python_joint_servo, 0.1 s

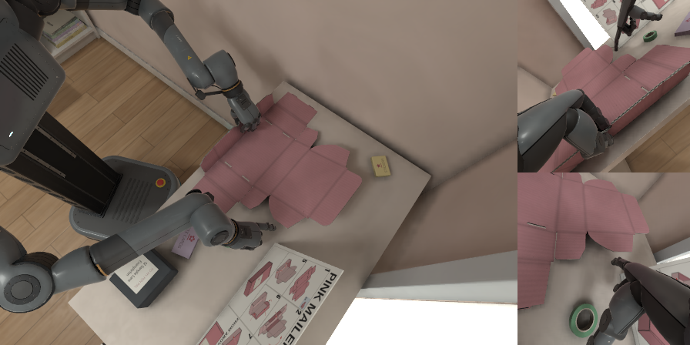R joints 49 36 -58 80 46 -65 26, 650 -128 26, -18 -19 -96, 89 39 -24, 96, tips 15 -30 113, 33 142 96, 6 40 65, -13 38 59. L joints 19 57 -39 109 47 -50 17, 563 219 37, -2 0 -100, -87 49 1, 0, tips 17 -30 123, 23 -44 123, 6 -44 122, -13 -48 121. Torso joints 615. Base. Camera 724 -257 878, -8 37 -92, 97 25 1
right.servo_j([0.851, 0.626, -1.012, 1.391, 0.800, -1.129, 0.446])
right.gripper.move(0.096)
right.move_thumb(0.015, -0.030, 0.113)
right.move_index(0.033, 0.142, 0.096)
right.move_middle(0.006, 0.040, 0.065)
right.move_ring(-0.013, 0.038, 0.059)
left.servo_j([0.339, 1.003, -0.680, 1.902, 0.822, -0.870, 0.291])
left.gripper.move(0.000)
left.move_thumb(0.017, -0.030, 0.123)
left.move_index(0.023, -0.044, 0.123)
left.move_middle(0.006, -0.044, 0.122)
left.move_ring(-0.013, -0.048, 0.121)
torso.move(0.615)
base.move(0.000, 0.000, 0.000)

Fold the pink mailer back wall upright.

right.servo_j([0.881, 0.575, -1.025, 1.320, 0.795, -1.120, 0.443])
right.move_thumb(0.015, -0.031, 0.114)
right.move_index(0.033, 0.142, 0.097)
right.move_ring(-0.013, 0.037, 0.060)
left.servo_j([0.343, 0.999, -0.688, 1.891, 0.825, -0.875, 0.286])
left.gripper.move(0.001)
left.move_thumb(0.021, -0.057, 0.113)
left.move_index(0.022, -0.029, 0.114)
left.move_middle(0.006, -0.038, 0.119)
